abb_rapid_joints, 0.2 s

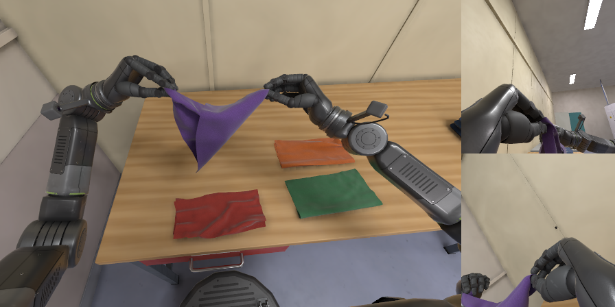R joints 24 57 -26 121 112 -6 19, 467 -138 1132, 19 98 -7, 89 -14 43, 0, tips 15 46 122, 20 58 125, 4 56 125, -12 52 121, -28 53 109. L joints 42 21 -12 88 133 -73 -34, 447 82 1164, -35 -91 -22, -34 34 -88, 0, tips 15 -42 125, 20 -54 127, 5 -44 123, -12 -47 122, -28 -49 109. Torso joints 302. Base. Head -6 49. Camera 86 -9 1388, 63 -7 -77, -10 -99 0
T_ROB_R: MoveAbsJ [24.4,57.1,-25.8,120.7,111.9,-5.7,19.5], vmax, fine, tool0;
T_ROB_R: g_MoveTo 0.0;
T_ROB_R: Set_thumb [14.7,45.7,121.6];
T_ROB_R: Set_index [20.4,58.2,125.3];
T_ROB_R: Set_middle [3.9,56.2,125.1];
T_ROB_R: Set_ring [-12.2,51.9,121.4];
T_ROB_R: Set_little [-27.7,53.5,109.0];
T_ROB_L: MoveAbsJ [42.0,21.0,-11.7,87.5,132.6,-72.9,-33.6], vmax, fine, tool0;
T_ROB_L: g_MoveTo 0.0;
T_ROB_L: Set_thumb [14.6,-42.0,125.3];
T_ROB_L: Set_index [19.8,-53.8,126.6];
T_ROB_L: Set_middle [4.7,-44.3,123.0];
T_ROB_L: Set_ring [-12.2,-47.3,121.7];
T_ROB_L: Set_little [-27.8,-48.6,108.7];
Set_torso [302.4];
Set_base [0.0,0.0,0.0];
Set_head [-5.8,48.6];

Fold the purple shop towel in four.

T_ROB_R: MoveAbsJ [38.2,67.7,-47.3,123.9,121.0,8.6,18.9], vmax, fine, tool0;
T_ROB_R: Set_thumb [17.2,59.3,115.4];
T_ROB_R: Set_index [19.8,46.2,121.0];
T_ROB_R: Set_middle [4.4,50.3,122.2];
T_ROB_R: Set_ring [-12.2,52.3,121.4];
T_ROB_R: Set_little [-27.6,54.0,109.0];
T_ROB_L: MoveAbsJ [46.1,19.4,-12.1,83.8,133.3,-77.0,-36.9], vmax, fine, tool0;
T_ROB_L: Set_thumb [17.7,-67.9,114.3];
T_ROB_L: Set_index [19.5,-35.3,119.9];
T_ROB_L: Set_middle [4.3,-42.1,122.1];
T_ROB_L: Set_ring [-12.2,-47.2,121.7];
T_ROB_L: Set_little [-27.7,-48.6,108.8];
Set_torso [303.6];
Set_base [0.1,0.0,0.0];
